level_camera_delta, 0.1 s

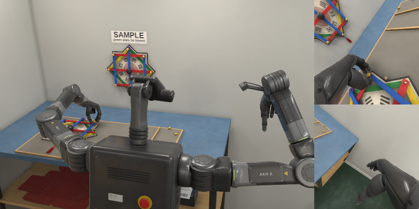R 397 576 1158, 0 100 0, 28 0 96, 96, tips 15 -12 123, 21 106 124, 4 106 125, -13 107 122, -28 104 102. L -371 804 1681, 0 100 0, -73 0 -69, 21, tips 15 -29 125, 24 -66 126, 6 -65 125, -10 -40 62, -21 -39 56. Base. Camera 853, -1 39 92, 100 3 0

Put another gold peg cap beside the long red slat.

R500500500 L504484495500501500501t499500500i499500500m500499500r500500501l500499503 B500500500
